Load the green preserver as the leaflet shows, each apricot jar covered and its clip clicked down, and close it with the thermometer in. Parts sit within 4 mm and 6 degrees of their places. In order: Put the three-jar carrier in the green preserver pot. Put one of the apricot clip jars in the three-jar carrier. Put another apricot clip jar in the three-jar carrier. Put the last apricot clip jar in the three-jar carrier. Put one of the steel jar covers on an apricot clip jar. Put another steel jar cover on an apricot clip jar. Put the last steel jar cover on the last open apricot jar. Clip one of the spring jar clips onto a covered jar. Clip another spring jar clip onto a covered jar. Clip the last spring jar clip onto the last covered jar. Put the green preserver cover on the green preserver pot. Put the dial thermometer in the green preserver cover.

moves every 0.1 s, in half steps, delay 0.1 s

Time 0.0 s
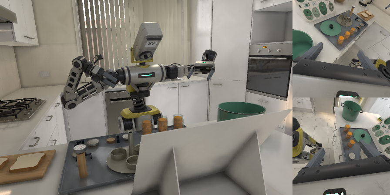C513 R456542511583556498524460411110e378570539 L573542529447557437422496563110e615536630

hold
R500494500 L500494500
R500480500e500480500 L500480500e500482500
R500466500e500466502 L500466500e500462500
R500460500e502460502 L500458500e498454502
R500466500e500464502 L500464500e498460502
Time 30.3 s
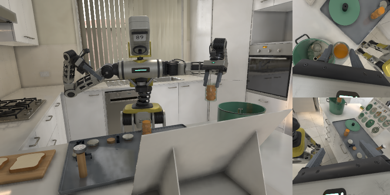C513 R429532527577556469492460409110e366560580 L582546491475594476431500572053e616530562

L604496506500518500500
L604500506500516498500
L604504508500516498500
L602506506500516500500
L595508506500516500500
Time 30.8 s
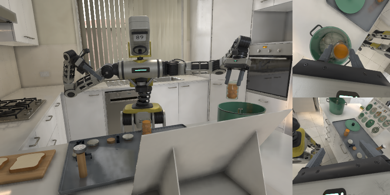C513 R429532527577556469492460409110e366560580 L610546492471594480443500582053e617530566

L587508505500514498500
L568506503500510498500
L548504502500508498500
L525502501
hold
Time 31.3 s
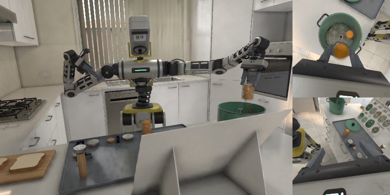C513 R429532527577556469492460409110e366560580 L628548494469594483452500588053e615529561

hold
hold
L500516498
L497536497
L498556498
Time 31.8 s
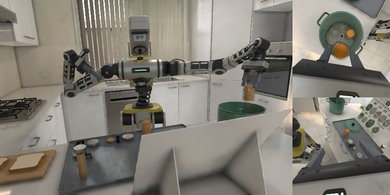C513 R429532527577556469492460409110e366560580 L628551493470594483452500588053e615529561

L500566500
L500570500
L500570500e505508523
L498570500e504508518
L500568502e503508514
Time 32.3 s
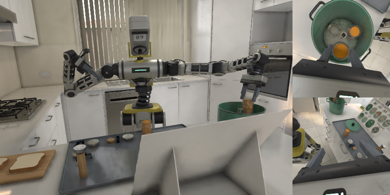C513 R429532527577556469492460409110e366560580 L628569493470594483452500588053e617533567

L500560502e502510508
L500548502e501508506
L500534500e500504502
L500524500
L500520500
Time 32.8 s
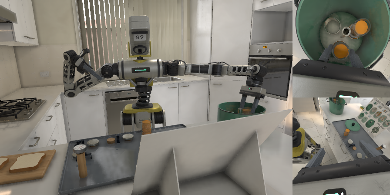C513 R429532527577556469492460409110e366560580 L628583493470594483452500588053e617535569

L500520500
L500510500
hold
hold
L500500500500500500515
hold
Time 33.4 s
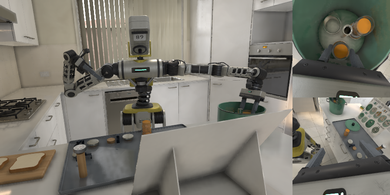C513 R429532527577556469492460409110e366560580 L628586493470594483452500588053e617535569

hold
L500502500
L500490500
L498470500
L492446500
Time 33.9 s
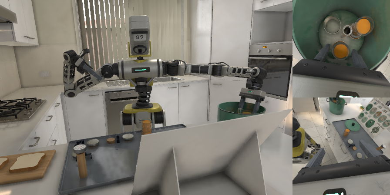C513 R429532527577556469492460409110e366560580 L628585493470594483452500588068e617535569

L477428499500498500500
L454430496498496502500
L425444496497494505500
L407462494495492507500
L398474494495492507500
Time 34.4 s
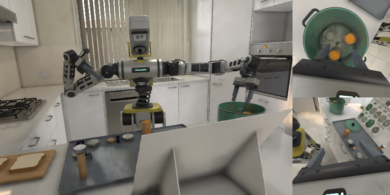C513 R429532527577556469492460409110e366560580 L616569492469593481449501586068e618532571

L394482495495490507500
L394484493496490509500
L394486493496492509500
L394488493495492507500
L394490495495490507500
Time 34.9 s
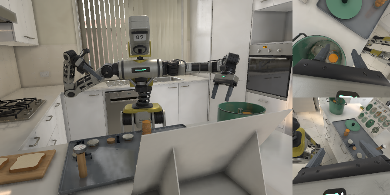C513 R429532527577556469492460409110e366560580 L588564491465590474442501581068e618531574

L394492495495490507500
L394494493495492507512
L394496493493492508500e492508463
L394500493493490508500e489510457
L394502493493490508500e485514450
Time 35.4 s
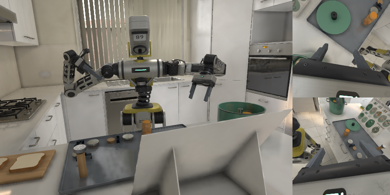C513 R429532527577556469492460409110e366560580 L560563489463587467435501576080e617534568

L394506493495490507500
L396508494495490507500
L396510494493492508500
L396512492493492506500
L396516492495490505500
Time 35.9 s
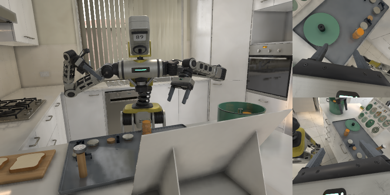C513 R429532527577556469492460409110e366560580 L532565487461582459428501570080e611539552

L396516492493490508500
L401516495493492508500e442520433
L407514496495492505500
L421510495495492503500
L439508495497494503500
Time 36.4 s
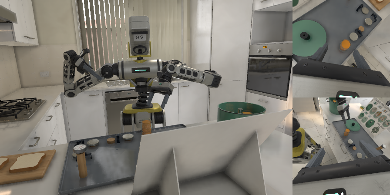C513 R429532527577556469492460409110e366560580 L505569485461578452423500564080e596545532

L463506498498496502500
L484502500
hold
hold
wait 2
L498516498
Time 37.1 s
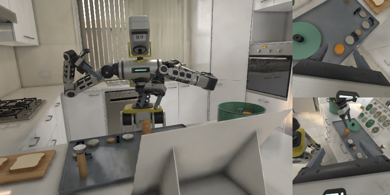C513 R429532527577556469492460409110e366560580 L499570485461577450421500562080e588547526

L497534495
L494546491498500502500
L494548489
L494550491
L492546492
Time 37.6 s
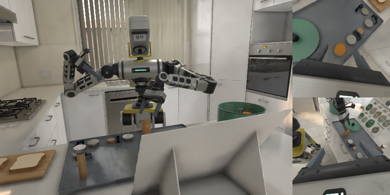C513 R429532527577556469492460409110e366560580 L497580483460576449421500562080e588552528

L492538492
L494532493
L497518497
hold
L500500500
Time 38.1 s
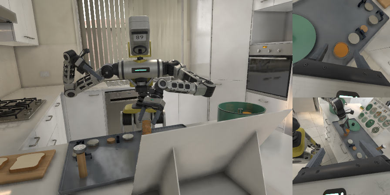C513 R429532527577556469492460409110e366560580 L496588481460576449421500562080e586557529

L500500500500500500460
L500500500500500500460
L500500500500500500460
L500500500500500500490
L500500500500500500490
L500500500500500500490
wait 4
L500478500
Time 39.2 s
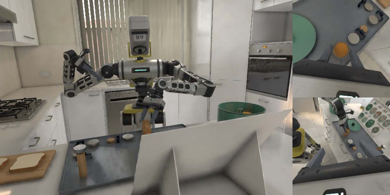C513 R429532527577556469492460409110e366560580 L496588481460576449421500562053e586557529

L504456499
L522432497500494500500
L544424496500488500500e527456502
L571430495498482500500e543456519
L589442493498476500500e552462534
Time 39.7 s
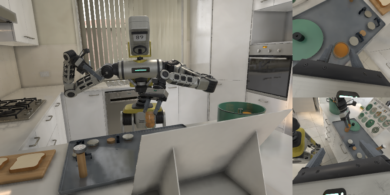C513 R429532527577556469492460409110e366560580 L502574481463577447418500557053e589551528

L599450493500472500500
L600450490500472500500
L603452492500472500500
L603454492500472500500
L605458491500472500500
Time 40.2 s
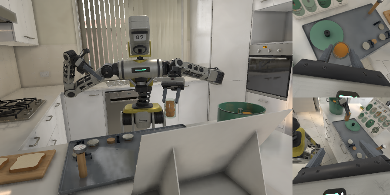C513 R429532527577556469492460409110e366560580 L529561479477577440406500535053e602542539

L607462493500472500500
L607466493500472500500
L607470493500472500500
L609476492500472498500
L611480494500472498500
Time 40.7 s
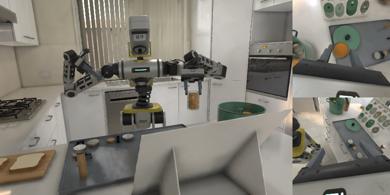C513 R429532527577556469492460409110e366560580 L557552477493577437400499510053e612536553

L611484494500472500500
L609486494498472500500
L603490496500474498500
L595490495500476498500
L575490496500480500500
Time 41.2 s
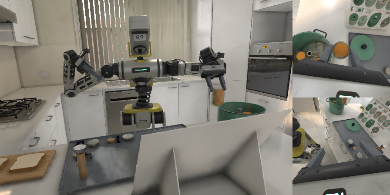C513 R429532527577556469492460409110e366560580 L586549475510577437401500485053e617532566

L553492499500486500500
L529496500
hold
hold
hold
L498498500498500500500
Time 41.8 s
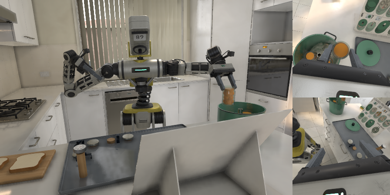C513 R429532527577556469492460409110e366560580 L596548474515577438403500477053e618532569

L502498502
L520498500
L540498497
L558498495
L568500493498498498500
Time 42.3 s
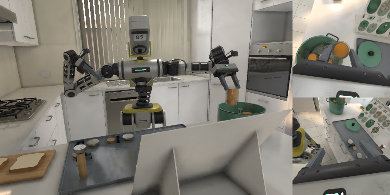C513 R429532527577556469492460409110e366560580 L602548474514577438403500477053e618531571

L568506493
L562518494
L542542497
L520564500
L504576501
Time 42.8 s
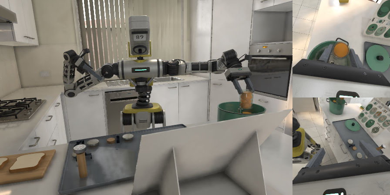C513 R429532527577556469492460409110e366560580 L617555472515576437403500476053e619530576

L498576502
L498576502
L498574502
L500564500
L500552500
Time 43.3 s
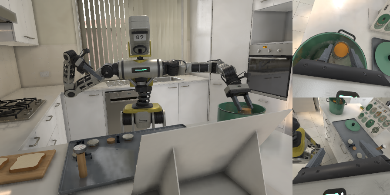C513 R429532527577556469492460409110e366560580 L617575473515576437403500476053e619531579

L498538502
L498528502
L498522500
L500522500
L500512500
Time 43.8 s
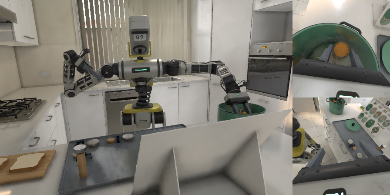C513 R429532527577556469492460409110e366560580 L617585472515576437403500476053e619533578

hold
hold
L500500502500500500515
hold
hold
hold
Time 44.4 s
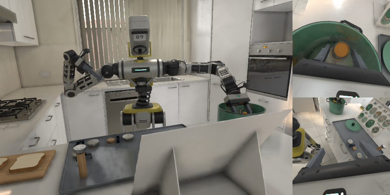C513 R429532527577556469492460409110e366560580 L617586473515576437403500476068e619533578

L500490500
L500470500
L496446499
L487426499500502500500
L467420501500508500500
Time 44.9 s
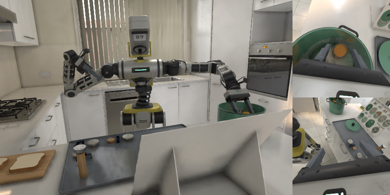C513 R429532527577556469492460409110e366560580 L616578473515576437403500476068e619532578

L439428503498516500500
L415450504498522500500
L398474504496524501500
L392492503496526501500
L390498504496526501500
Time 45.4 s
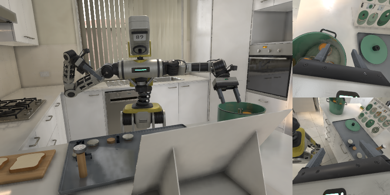C513 R429532527577556469492460409110e366560580 L596564473504574433400499493068e619531578

L391498506496526501500e498506474
L389500506496528501500e495508468
L391500506496528501500e494510464
L389506508496528501500e488518456
L389506508496528501508
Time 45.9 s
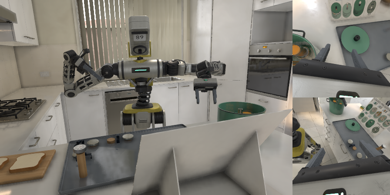C513 R429532527577556469492460408110e366560580 L567564475487572432402499518068e618534570

L391510508497526503500
L393512505497526503500
L391516508498528500500
L391518508496528501500
L391520508497526503500e467530442
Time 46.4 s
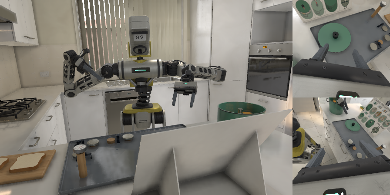C513 R429532527577556469492460409110e366560580 L538567477470570435409500542076e613541556

L393524509497526503500e460528441
L393524509497528503500e457530444
L393526509497528503500e451532445
L395528509497526503500e448532448
L395530509497526503500
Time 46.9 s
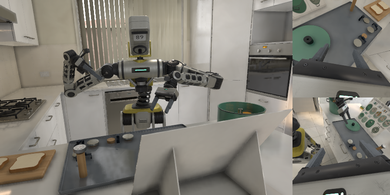C513 R429532527577556469492460409110e366560580 L509574479453567443422499563076e601549540

L395528509497528503500
L404532509497526503500
L416540508498522502500
L440544507498514502500
L468544505498508500500
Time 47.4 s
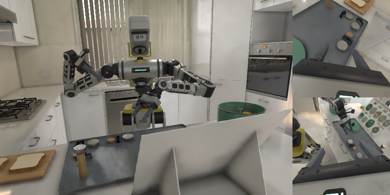C513 R429532527577556469492460409110e366560580 L484583481440565453438500579076e586558529

L490534502
L500518500
hold
hold
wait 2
L490512494e493500495
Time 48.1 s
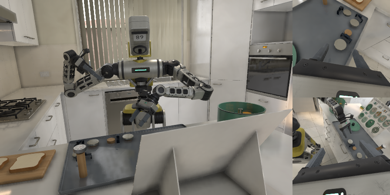C513 R429532527577556469492460409110e366560580 L481589482439564454440500580076e583562529

L482524485
L475534481
L473538481500500502500
L473536481
L475534481
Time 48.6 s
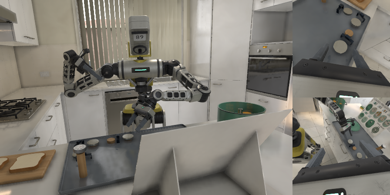C513 R429532527577556469492460409110e366560580 L477595478439564454440500580076e578564528

L480530484
L483526487
L490514492
hold
hold
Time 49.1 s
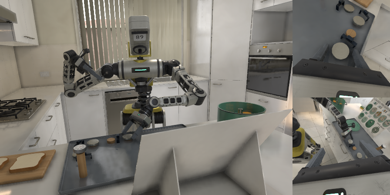C513 R429532527577556469492460409110e366560580 L472602474439564454440499580076e572568527

L500500500500500500460
L500500500500500500460
L500500500500500500460
L500500500500500500490
L500500500500500500490
L500500500500500500490
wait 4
L500480500
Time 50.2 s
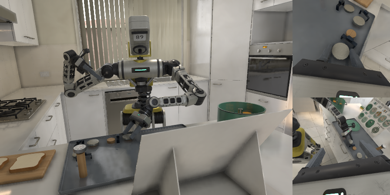C513 R429532527577556469492460409110e366560580 L472602474438564454440499580054e572568527

L506456499500498500500
L524438497500494500500e520468489
L545434492500488500500
L573440486500480500500
L592452482500474500500
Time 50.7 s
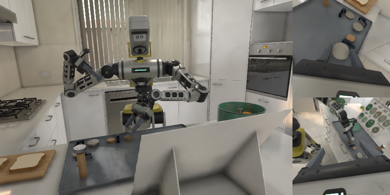C513 R429532527577556469492460409110e366560580 L477591473441564451436500577054e577562526

L600460480500472500500
L602462482500470500500
L603462483500470500500e556470533
L603464483500472498500
L605466485502472498500
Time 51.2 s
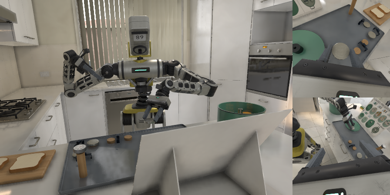C513 R429532527577556469492460409110e366560580 L503579469455564438419499558054e592556534

L606468487502470500500
L607470493500470500500
L607474495500470500500
L608478499500470500500
L609480503500472500500e541468556
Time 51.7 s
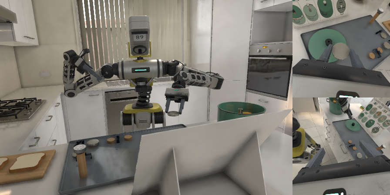C513 R429532527577556469492460409110e366560580 L531571466474564428406500534054e605549545

L610482506500472498500e540464559
L610484508500470498500e533466558
L609488513500470500500
L610490517500470500500
L611492519500472500500
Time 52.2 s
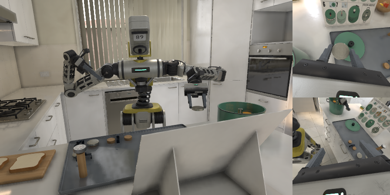C513 R429532527577556469492460409110e366560580 L561566468494564424400500508054e614541561

L609494519500472500500
L604494518502472500500
L594496518502474500500
L575496514500480498500
L553498509500486498500
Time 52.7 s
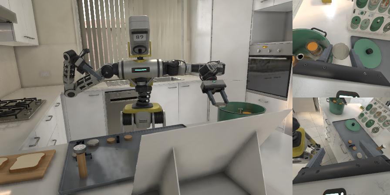C513 R429532527577556469492460409110e366560580 L588565473513565425402500483054e619533576

L529498504500492500500
hold
hold
hold
L518500498
